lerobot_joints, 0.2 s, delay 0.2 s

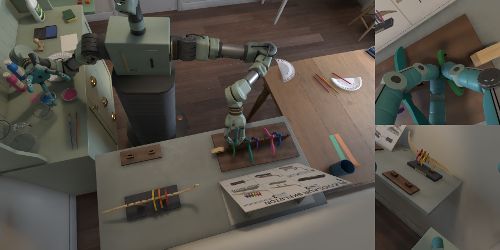R joints -19 40 79 136 -81 91 -128, 266 -361 260, 74 67 -7, 65 -74 -18, 142, tips 0 -82 147, 71 41 147, -71 41 147. L joints 111 88 -109 132 -145 81 -53, 453 437 108, 62 11 -78, 18 -98 0, 1, tips 0 14 146, 6 -3 145, -5 -3 145. Torso joints 375. Base. Camera 796 158 1017, -43 6 -90, 3 100 5
{"right_j1.pos": -19.3, "right_j2.pos": 39.7, "right_j3.pos": 78.5, "right_j4.pos": 136.3, "right_j5.pos": -81.1, "right_j6.pos": 90.9, "right_j7.pos": -127.5, "right_grip.pos": 100, "right_thumb_x.pos": 0.0, "right_thumb_y.pos": -81.8, "right_thumb_z.pos": 146.7, "right_index_x.pos": 70.7, "right_index_y.pos": 40.8, "right_index_z.pos": 146.7, "right_middle_x.pos": -70.7, "right_middle_y.pos": 40.8, "right_middle_z.pos": 146.7, "left_j1.pos": 110.5, "left_j2.pos": 87.9, "left_j3.pos": -109.2, "left_j4.pos": 131.6, "left_j5.pos": -144.7, "left_j6.pos": 80.9, "left_j7.pos": -53.1, "left_grip.pos": 1, "left_thumb_x.pos": 0.0, "left_thumb_y.pos": 13.8, "left_thumb_z.pos": 145.7, "left_index_x.pos": 5.6, "left_index_y.pos": -3.0, "left_index_z.pos": 145.2, "left_middle_x.pos": -5.2, "left_middle_y.pos": -2.9, "left_middle_z.pos": 145.3, "t1.pos": 375.0, "forward.pos": 0.0, "left.pos": 0.0, "turn_left.pos": 0.0}

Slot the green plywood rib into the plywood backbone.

{"right_j1.pos": -19.3, "right_j2.pos": 39.7, "right_j3.pos": 78.5, "right_j4.pos": 136.3, "right_j5.pos": -81.1, "right_j6.pos": 90.9, "right_j7.pos": -127.5, "right_grip.pos": 100, "right_thumb_x.pos": 0.0, "right_thumb_y.pos": -81.8, "right_thumb_z.pos": 146.7, "right_index_x.pos": 70.7, "right_index_y.pos": 40.8, "right_index_z.pos": 146.8, "right_middle_x.pos": -70.7, "right_middle_y.pos": 40.8, "right_middle_z.pos": 146.8, "left_j1.pos": 116.7, "left_j2.pos": 86.3, "left_j3.pos": -101.6, "left_j4.pos": 129.8, "left_j5.pos": -138.1, "left_j6.pos": 92.2, "left_j7.pos": -62.3, "left_grip.pos": 1, "left_thumb_x.pos": 0.0, "left_thumb_y.pos": -0.1, "left_thumb_z.pos": 138.4, "left_index_x.pos": -10.8, "left_index_y.pos": 6.6, "left_index_z.pos": 133.5, "left_middle_x.pos": 11.0, "left_middle_y.pos": 6.5, "left_middle_z.pos": 132.6, "t1.pos": 375.1, "forward.pos": 0.0, "left.pos": -0.1, "turn_left.pos": 0.0}
